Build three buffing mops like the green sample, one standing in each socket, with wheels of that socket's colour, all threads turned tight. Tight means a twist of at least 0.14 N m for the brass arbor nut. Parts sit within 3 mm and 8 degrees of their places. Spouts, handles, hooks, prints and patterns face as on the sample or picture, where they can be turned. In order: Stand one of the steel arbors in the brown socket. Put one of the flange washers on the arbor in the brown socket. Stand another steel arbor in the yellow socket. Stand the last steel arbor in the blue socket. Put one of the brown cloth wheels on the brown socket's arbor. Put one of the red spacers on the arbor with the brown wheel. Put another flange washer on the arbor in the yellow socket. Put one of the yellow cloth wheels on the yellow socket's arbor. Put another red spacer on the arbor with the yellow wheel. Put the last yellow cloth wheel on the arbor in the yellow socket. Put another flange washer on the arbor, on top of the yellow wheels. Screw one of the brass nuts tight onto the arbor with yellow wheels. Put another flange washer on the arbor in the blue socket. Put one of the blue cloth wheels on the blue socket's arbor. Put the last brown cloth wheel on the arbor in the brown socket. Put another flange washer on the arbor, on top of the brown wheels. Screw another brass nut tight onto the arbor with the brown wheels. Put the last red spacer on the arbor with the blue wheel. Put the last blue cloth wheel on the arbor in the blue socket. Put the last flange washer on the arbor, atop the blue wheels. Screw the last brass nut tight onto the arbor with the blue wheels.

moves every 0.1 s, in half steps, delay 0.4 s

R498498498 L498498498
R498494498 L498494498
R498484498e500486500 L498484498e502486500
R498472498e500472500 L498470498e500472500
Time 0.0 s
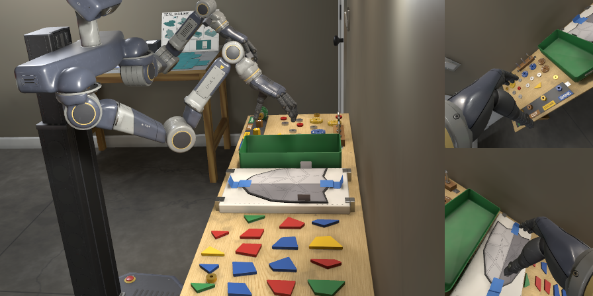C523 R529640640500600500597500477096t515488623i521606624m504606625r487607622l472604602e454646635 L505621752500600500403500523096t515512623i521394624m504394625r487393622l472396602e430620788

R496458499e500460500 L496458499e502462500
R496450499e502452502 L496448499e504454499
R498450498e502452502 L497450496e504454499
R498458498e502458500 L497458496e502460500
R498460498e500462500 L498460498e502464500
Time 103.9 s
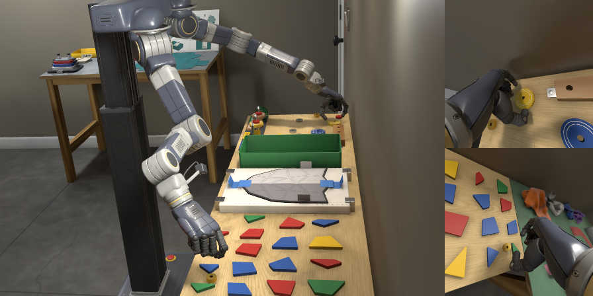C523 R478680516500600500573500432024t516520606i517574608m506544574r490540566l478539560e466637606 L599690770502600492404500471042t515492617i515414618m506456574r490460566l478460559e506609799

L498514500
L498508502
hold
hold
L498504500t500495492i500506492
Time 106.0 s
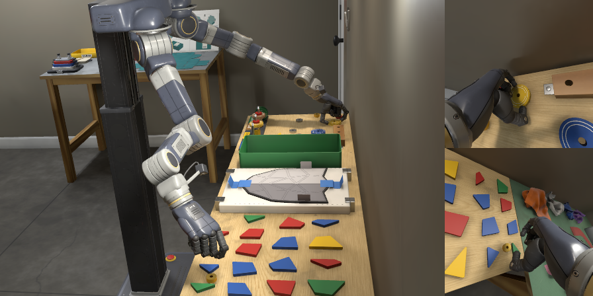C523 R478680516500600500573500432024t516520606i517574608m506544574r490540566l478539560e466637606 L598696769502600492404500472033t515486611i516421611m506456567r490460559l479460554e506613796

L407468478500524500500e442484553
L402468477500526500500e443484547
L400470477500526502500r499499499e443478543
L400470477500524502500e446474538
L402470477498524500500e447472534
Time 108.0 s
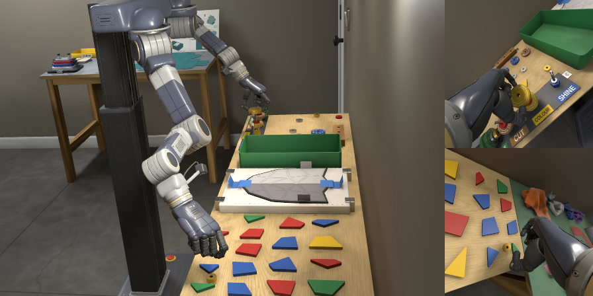C523 R478680516500600500573500432024t516520606i517574608m506544574r490540566l478539560e466637606 L518671749497600492408500540033t515486611i516421611m506455563r490458556l478458551e457593827

L496508503
L496510503
L496510503
L498510502
L498510500
L498508500
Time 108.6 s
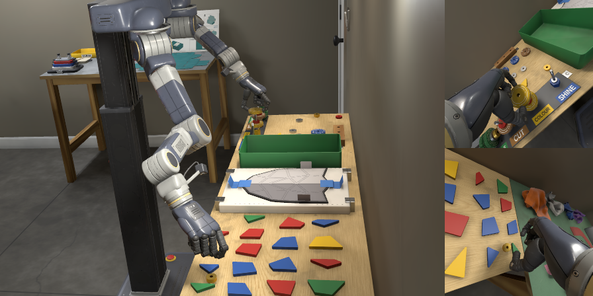C523 R478680516500600500573500432024t516520606i517574608m506544574r490540566l478539560e466637606 L518672750497600492408500540033t515486611i516421611m506455563r490458556l478458551e457593827

L498504502
hold
hold
L498510500
L498522500
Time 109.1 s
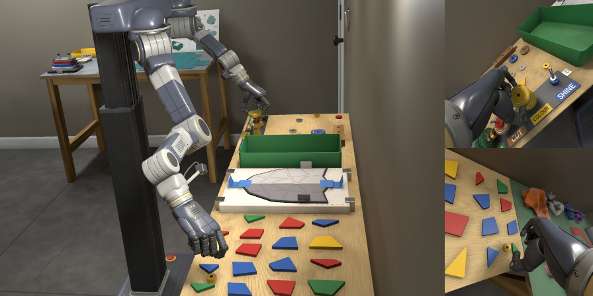C523 R478680516500600500573500432024t516520606i517574608m506544574r490540566l478539560e466637606 L518674750497600492408500540033t515486611i516421611m506455563r490458556l478458551e456596827

L498524500
L498520502
L498512502
hold
hold
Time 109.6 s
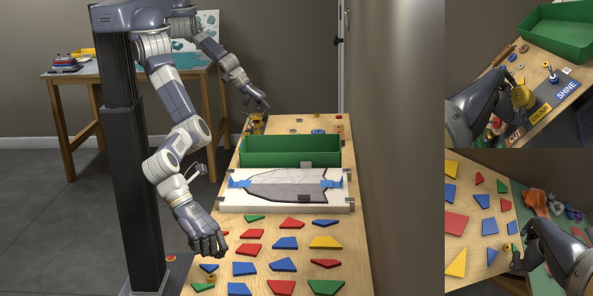C523 R478680516500600500573500432024t516520606i517574608m506544574r490540566l478539560e466637606 L518678750497600492408500540033t515486611i516421611m506455563r490458556l478458551e456598827

hold
Lt500498500i500502500
L498498500t500499500i500501500
Lt500502503i500499503
Lt500502504i500497505
Lt499503506i500497506
Lt500502504m500500501
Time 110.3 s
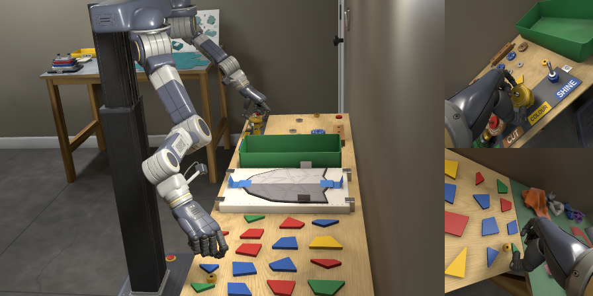C523 R478680516500600500573500432024t516520606i517574608m506544574r490540566l478539560e466637606 L518680750497600492408500540033t515486611i516421611m506455563r490458556l478458551e455600826

Lt500502502i500498502m500501505r500502503l500501501
Lt501502501m500500506r500502506l501502505
L498498500t500502500m500500506r500501505l500502504
L498496500m500500506r500500503l501502506
L498484502m500501505r500499504
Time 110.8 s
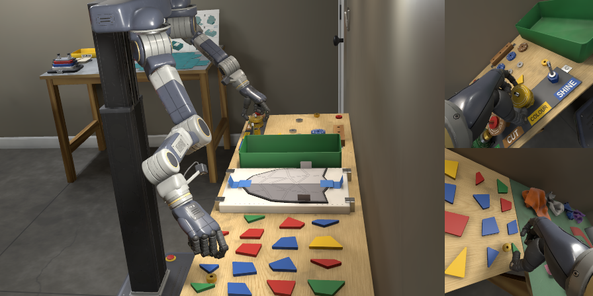C523 R478680516500600500573500432024t516520606i517574608m506544574r490540566l478539560e466637606 L518680750497600492408500540039t515489617i515417617m506455563r490458556l478458551e455600826

L498468502l501501504
L511456504r500500502
L530448507m500500501r500500502
L555468511
L577510513r500500501
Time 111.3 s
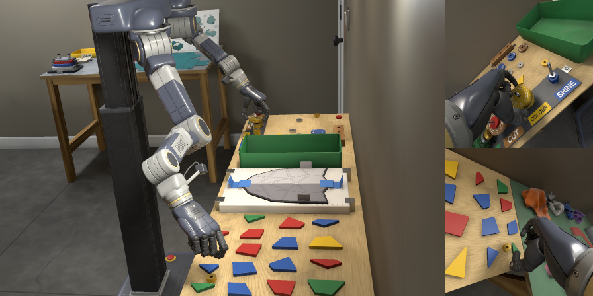C523 R478680516500600500573500432024t516520606i517574608m506544574r490540566l478539560e466637606 L518677750497600492408500540041t515492617i515416618m506456573r490459563l479461558e455597827

L590544516e582500483
L591556518
L584558517
L576562517
L561560513
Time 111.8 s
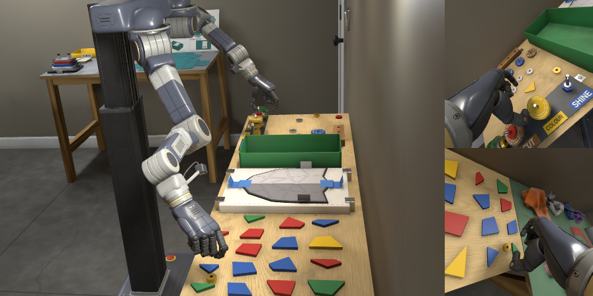C523 R478680516500600500573500432024t516520606i517574608m506544574r490540566l478539560e466637606 L530671752496600492408500540041t515492617i515415618m506457574r490459566l479461559e468589827

L536552510
L515536505
L503516504
hold
hold
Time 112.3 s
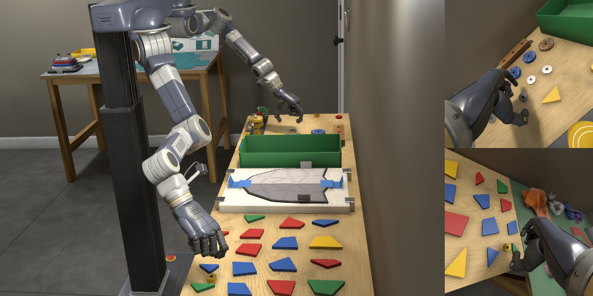C523 R478680516500600500573500432024t516520606i517574608m506544574r490540566l478539560e466637606 L553688756496600492408500540041t515492617i515415618m506457574r490459566l479461559e488592819

hold
L500504500t501493492i501508490
L500508500t501488489i501511490
L498512500t501489491i501510492
L496514501t499499500i499499500
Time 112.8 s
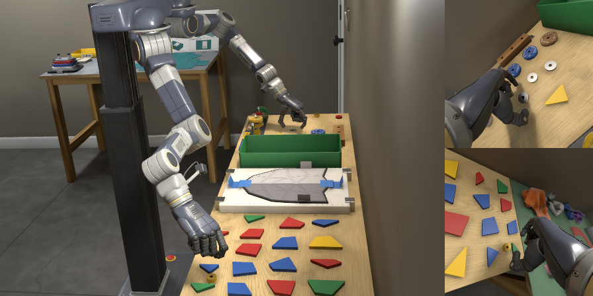C523 R477680516500600500573500432024t516520606i517574608m506544574r490540566l478539560e466637606 L555692757497600492408500540041t515492617i515415618m506457574r490459566l479461559e490595818

L498518500t501491497i501508497m500500497r500500498l500499498
L498522502t500499499i500503499m500500499r500501500l500499500
L498516500t501494496i501509496m500500498r500500499l500500499
L498508500t500502500i499497501m500500502r500500502l500500501
Lr500500501
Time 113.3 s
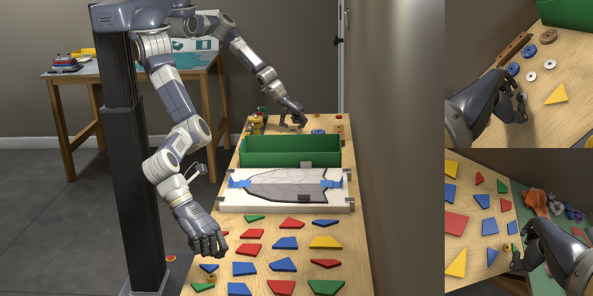C523 R478680516500600500573500432024t516520606i517574608m506544574r490540566l478539560e466637606 L555695756497600492408500540025t516481608i516426608m506457574r490459566l479461559e490597817

hold
L498500500
hold
Lt501496500i501504500
Lt501495500i501505500
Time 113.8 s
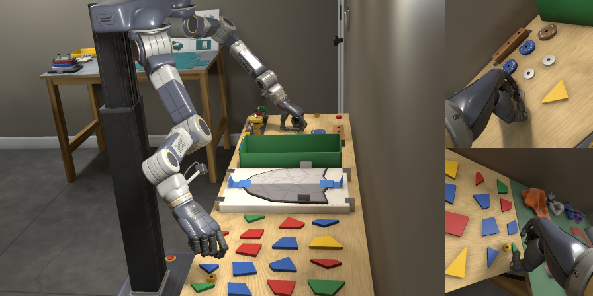C523 R478680516500600500573500432024t516520606i517574608m506544574r490540566l478539560e466637606 L555699757497600492408500540020t516477606i517429607m506457574r490460566l478461559e490600816

Li501505500
Li500505500
Li500505500
Lt500502499i500501499
Lt500499498i501502498m500500498r500500498l501500499
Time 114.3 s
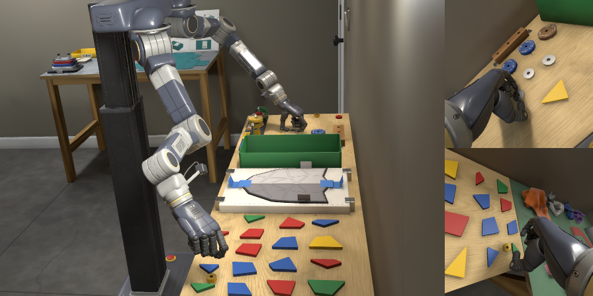C523 R478680516500600500573500432024t516520606i517574608m506544574r490540566l478539560e466637606 L555699757497600492408500540017t517476607i517431608m506457574r490460566l478461559e490601816

Lt500497498i501502498m500500497r500500497l501500497
Lt500496499i500504499m500500497
Lm500500497r500500497
Lt500497500i500505499m500500497r500500497l500500498
Lm500500497l500500498
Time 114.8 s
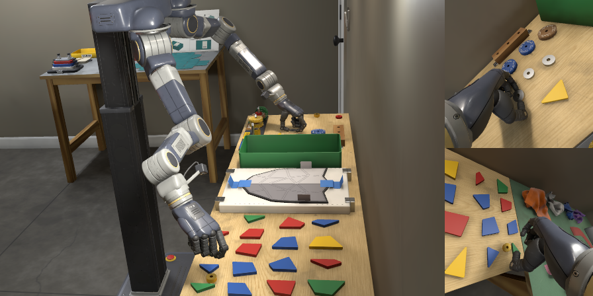C523 R478680516500600500573500432024t516520606i517574608m506544574r490540566l478539560e466637606 L555699757497600492408500540015t517475606i518434607m506457574r490460566l478461559e490601816

Lm500500497r500500497l500499498
hold
Li501505498m500500497r500499497l501499498
L498498500
L498490500m500500497l500499498
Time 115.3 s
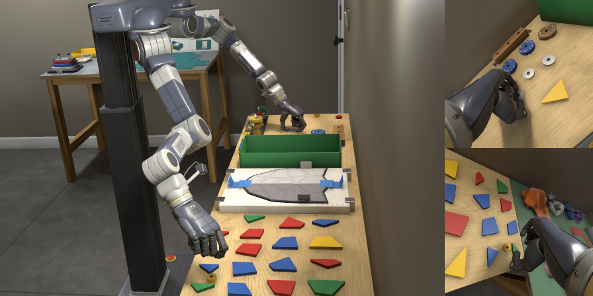C523 R478680516500600500573500432024t516520606i517574608m506544574r490540566l478539560e466637606 L555699757497600492408500540013t517473606i517434608m506456569r490460561l479460555e490601816

L494478501
L486464499m500499498r500499499
L475452496
L458444493e469472522
L441440490
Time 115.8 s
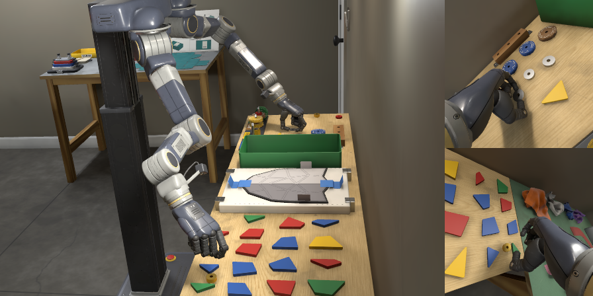C523 R478680516500600500573500432024t516520606i517574608m506544574r490540566l478539560e466637606 L555698756497600492408500540013t517473607i517434608m506456565r490459558l479459552e490600817

L431438488
L427438489
L423444487
L422452485
L427464487
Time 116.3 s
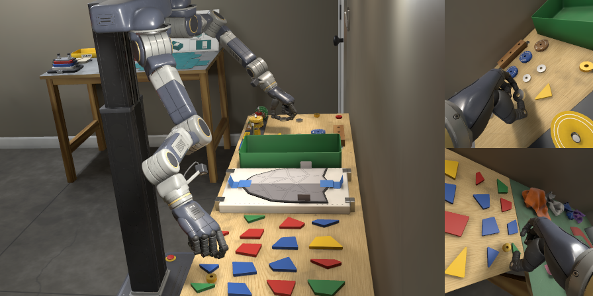C523 R478680516500600500573500432024t516520606i517574608m506544574r490540566l478539560e466637606 L544683754497600492408500540014t517473607i517434608m506455563r490458557l478458552e481594822

L435480489500500502500
L454500492
L471516495
L486514499
hold
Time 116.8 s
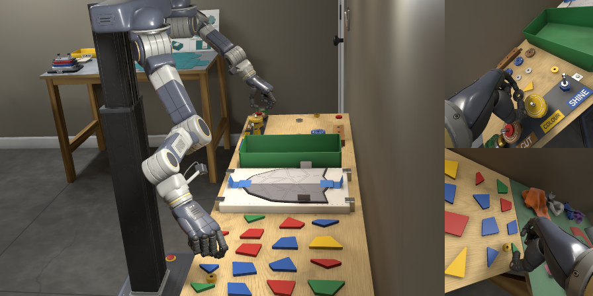C523 R478680516500600500573500432024t516520606i517574608m506544574r490540566l478539560e466637606 L524670751497600492408500539014t517473607i517434608m506455563r490458557l478458552e462591827

hold
hold
L498506502
L499512504
L499512504
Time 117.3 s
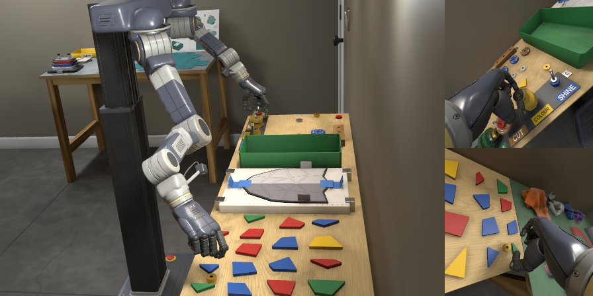C523 R478680516500600500573500432024t516520606i517574608m506544574r490540566l478539560e466637606 L518672749496600492408500539014t517473607i517434608m506455563r490458557l478458552e456595827

L498510502
L498510500
L498510500
hold
hold
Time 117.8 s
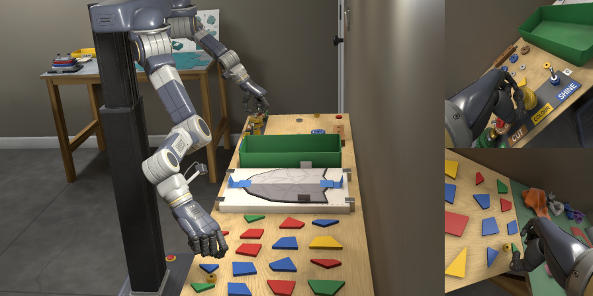C523 R478680516500600500573500432024t516520606i517574608m506544574r490540566l478539560e466637606 L518674750496600492408500539014t517473607i517434608m506455563r490458557l478458552e456596827

hold
L498506502
L498510502
L498510500
L498508500
hold
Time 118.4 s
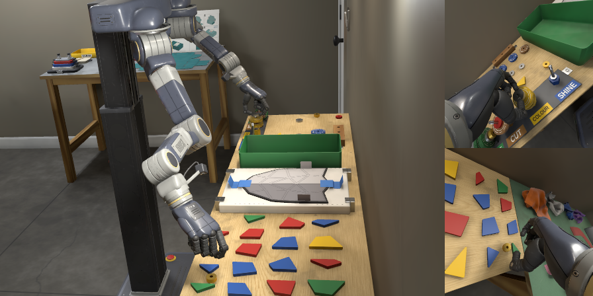C523 R478680516500600500573500432024t516520606i517574608m506544574r490540566l478539560e466637606 L518676750496600492408500540014t517473607i517434608m506455563r490458557l478458552e455598826

hold
hold
Lt500499499i501503499
Lt500500499i500501500
Lt500502500i500498500
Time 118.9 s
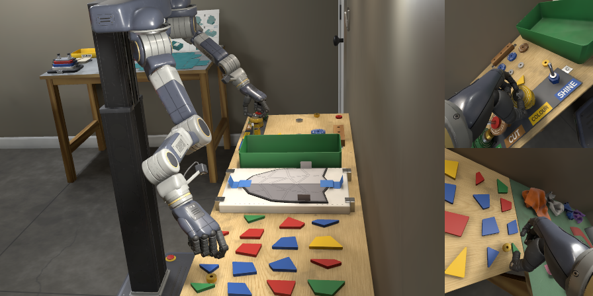C523 R478680516500600500573500432024t516520606i517574608m506544574r490540566l478539560e466637606 L518678750496600492408500540014t517473607i517434608m506455563r490458557l478458552e455600826

Lt499503501i499497500
Lt499504501i499496499
Lt499506500i499493499m500501503r500501502l500501502
Lm500500506r500501504l500502503
Li500497500m500502507l501502503
Lm500500506r500500506l501502503
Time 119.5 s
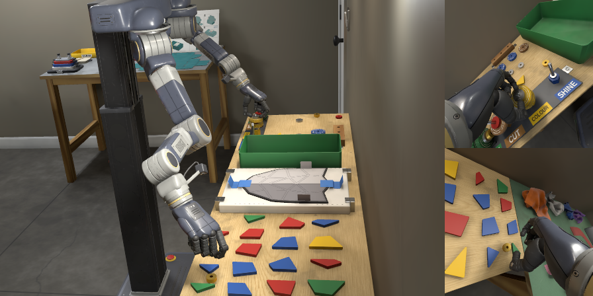C523 R478680516500600500573500432024t516520606i517574608m506544574r490540566l478539560e466637606 L518678750496600492408500540017t517475607i517432608m506455563r490458557l478458552e455600826

Lm500500505l501502503
L498492500r500500504l500500502
L498474500m500500502l500500502
L503462485500494500500m500500501e514496499
L509458462502480500500l500500502e524546486
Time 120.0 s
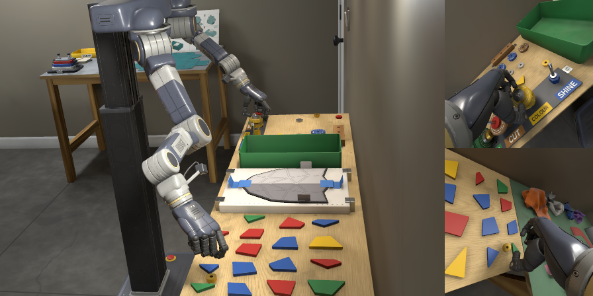C523 R478680516500600500573500432024t516520606i517574608m506544574r490540566l478539560e466637606 L518678750496600492408500540025t516481607i517426607m506457571r491460563l479461556e455600826

L516468442504470499500r500500501e540598464
L522488429504466499500e562624440
L525504422504466499500
L524512420506464499500
L521526427506464499500
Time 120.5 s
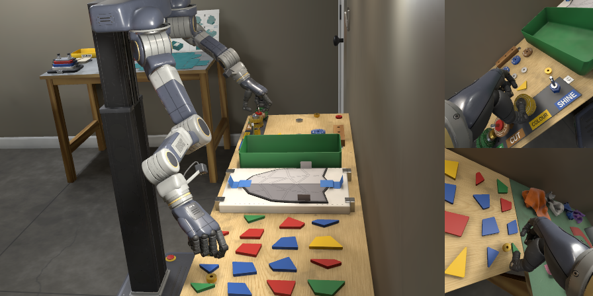C523 R478680516500600500573500432024t516520606i517574608m506544574r490540566l478539560e466637606 L520670744497600493405499530025t516481607i517426608m506456574r490460565l479462559e458602825

L515544438506466499500
L512560451506466499500
L508572464504466499500
L504570477502472500500e492534443
L502556489502482500500e494518467
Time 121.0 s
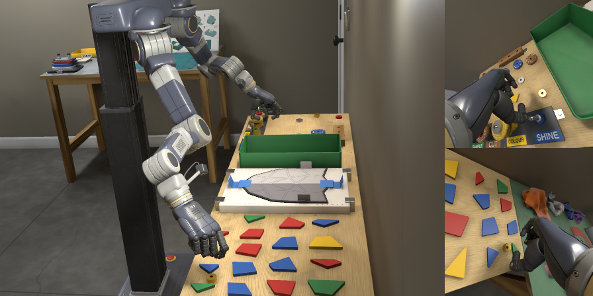C523 R478680516500600500573500432024t516520606i517574608m506544574r490540566l478539560e466637607 L527674723499600496400499497025t516481607i517426608m506456574r491460566l479461559e475634801

L502536498502490498500
L500516500
hold
hold
L498508500t500496500i500503500
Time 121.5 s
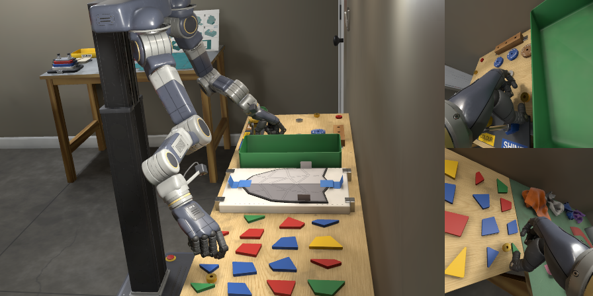C523 R478680516500600500573500432024t516520606i517574608m506544574r490540566l478539560e466637607 L529692716500600500404500471025t516481607i517426608m506456574r491460566l479461559e475647782

L498520500t500498499i500503499
L498524500t501491498i501509497m500500498r500500498l500499498
L498522502t500499500i500502500m500500501r499500500l500499500
L498514502t501494499i501507499m500500499r500500498l500499499
L498508502t500502501i499497502m500500501r500500501l500500501
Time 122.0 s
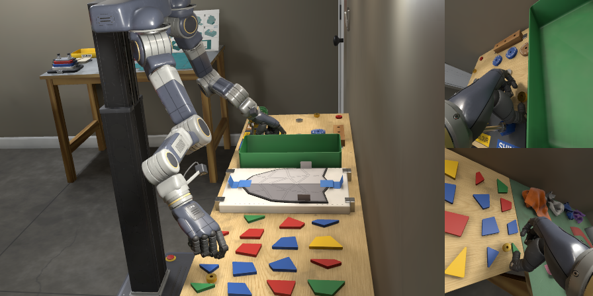C523 R478680516500600500573500432024t516520606i517574608m506544574r490540566l478539560e466637607 L529695715500600500404500471022t516479606i517428607m506456574r491460566l479461559e475647781

hold
Lm500500501
hold
hold
Lt501495500i501505500
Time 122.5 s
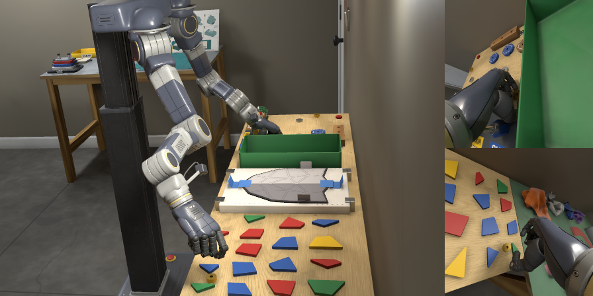C523 R478680516500600500573500432024t516520606i517574608m506544574r490540566l478539560e466637607 L529698715500600500404500471015t517474606i517433607m506457573r490460565l478461559e474648781

L498500502
Li501505500
Lt500498500i500505500
Lt500503500i500501500
Lt499501499i500502499m500500499r500500499
Lt500498498i501503498m500500497r500500497l501500497
Lt500498499
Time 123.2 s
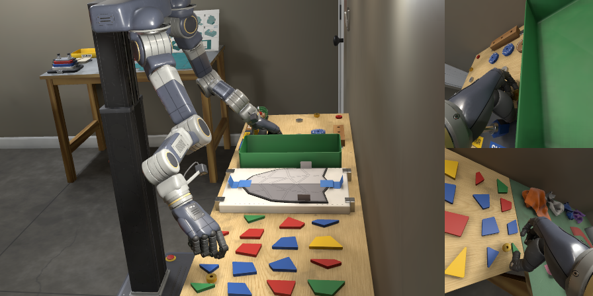C523 R478680516500600500573500432024t516520606i517574608m506544574r490540566l478539560e466637607 L529698715500600500404500471012t518472606i518434608m506457574r490460566l478461559e474648781

Lt500497500i500504499m500500497r500500497
Li500504499m500500497r500500497l500500498
Lt500497499m500500497l500500498
Li501504499m500500497r500500497l500499498
Lm500500497l500499498
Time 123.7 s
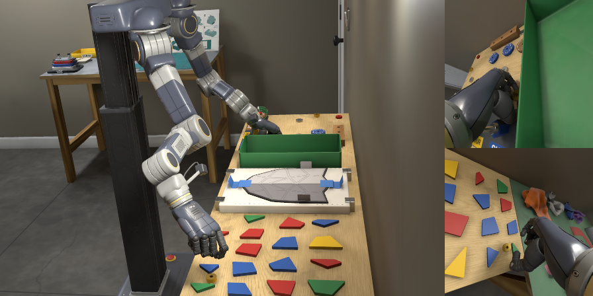C523 R478680516500600500573500432024t516520606i517574608m506544574r490540566l478539560e466637607 L529699715500600500404500471011t517472606i518436607m506456572r490460564l479461557e474648781

hold
Lm500499498r499499498l500499498
L498494502
L498482502
L499466504
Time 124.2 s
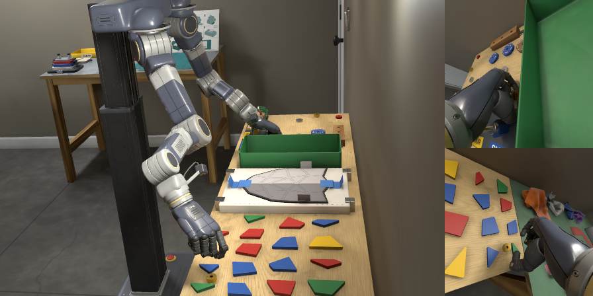C523 R478680516500600500573500432024t516520606i517574608m506544574r490540566l478539560e466637607 L529698715500600500404500471010t518471606i518436608m506456567r490460560l479460554e474647781

L496450511500498500500
L494434521500496500500
L488420535500496500500
L484416548500496500500
L480422560500494500500e499480541
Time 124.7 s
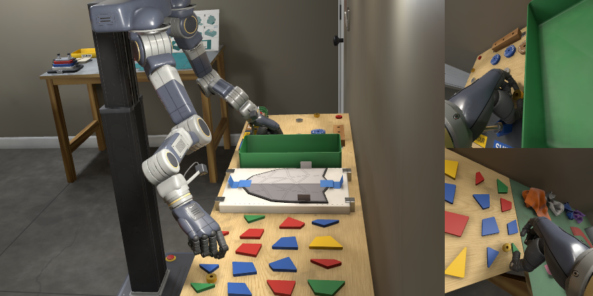C523 R478680516500600500573500432024t516520606i517574608m506544574r490540566l478539560e466637607 L529695715500600500404500471010t518471606i518436608m506455565r490459558l478459552e474647781

L475438576
L471460588500496502500
L470480591500494502500
L472494582
L477506563500496500500
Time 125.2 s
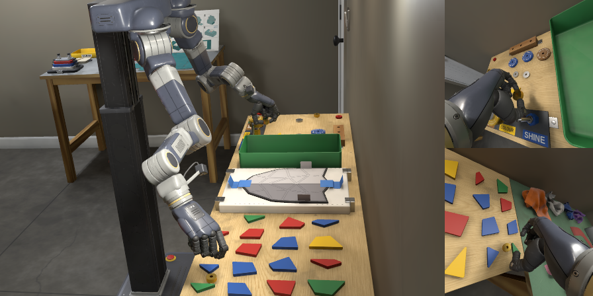C523 R478680516500600500573500432024t516520606i517574608m506544574r490540566l478539560e466637607 L526674726500600500406500467010t518471606i518436608m506455565r490459558l478459552e474644789

L485520541
L492522522
hold
L498502502
hold
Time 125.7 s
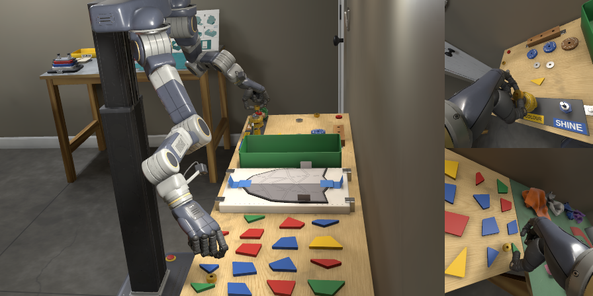C523 R477680516500600500573500432024t516520606i517574608m506544574r490540566l478539560e466637606 L519669747500600500407500463010t518471606i518436608m506455565r490459558l478459552e462631809

hold
L500504500
L502508500
L500510500
L498510502
L498508502
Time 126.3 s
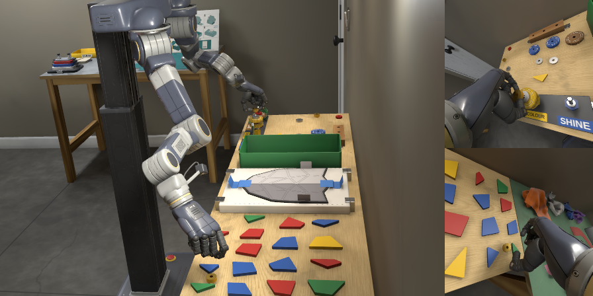C523 R478680516500600500573500432024t516520606i517574608m506544574r490540566l478539560e466637606 L518672750500600500407500463010t518471606i518436608m506455565r490459558l478459552e459628812

L498506502
hold
hold
L500500502500544500500i501506497m500500499r500499499
L502502502500588500500t500497499i501507496
